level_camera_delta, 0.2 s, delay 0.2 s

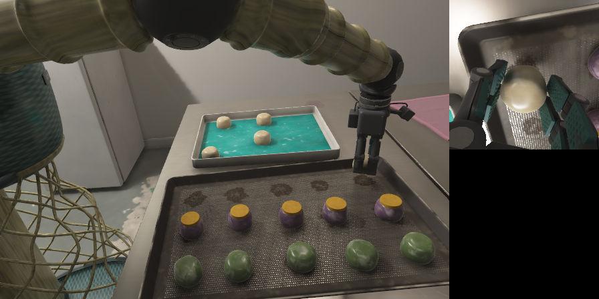R 305 431 636, -1 100 0, -41 0 -91, 53. Base. Camera 496, -5 49 87, 99 11 0

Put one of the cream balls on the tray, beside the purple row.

R502536498500500499497 B500500500
